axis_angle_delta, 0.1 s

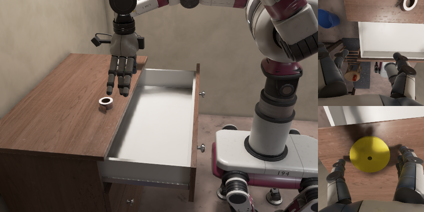R 728 -187 194, 0 -1 -100, 1 100 -1, 126, tips 0 -75 145, 23 74 147, 0 73 147, -23 73 146. L 582 327 370, 1 -1 -100, -5 -100 1, 113, tips 0 66 146, 23 -103 129, 0 -64 147, -23 -103 129. Camera 380 1049 755, 13 -83 -55, -99 -14 -2

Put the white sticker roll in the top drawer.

right position: -0.6 -0.3 3.5; rotation: 0.51 0.84 -0.19 0.1; thumb: 0.0 -0.1 0.0; index: 0.0 0.0 0.0; middle: 0.0 0.1 0.0; ring: 0.0 0.0 0.0
left position: 2.8 -3.2 -2.9; rotation: -0.13 -0.29 -0.95 5.6; gripper: 9.6; thumb: 0.0 -0.8 0.0; index: 0.0 0.0 0.0; middle: 0.0 1.1 0.0; ring: 0.0 0.0 0.0
